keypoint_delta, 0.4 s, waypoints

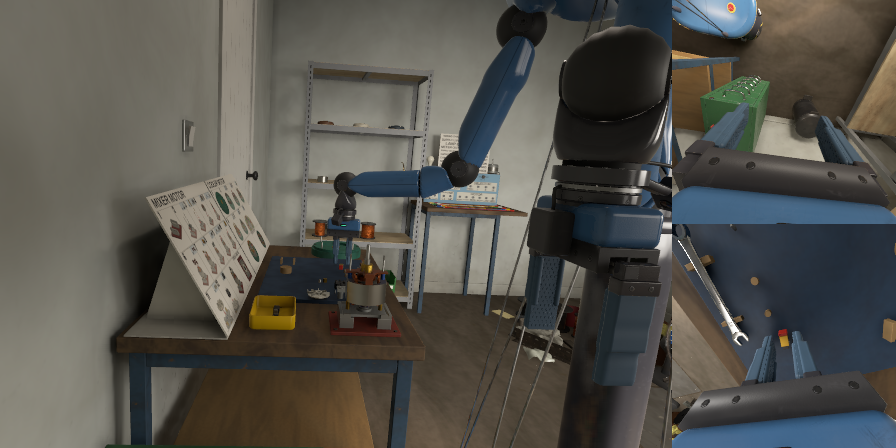R 36 312 1237, 0 100 0, -100 0 8, 26. L 219 150 354, 0 100 0, 7 0 -100, 94. Base. Camera 350, 1 16 99, 100 -6 0

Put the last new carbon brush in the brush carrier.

R500510499499501500499501499 L500500500 B500500500
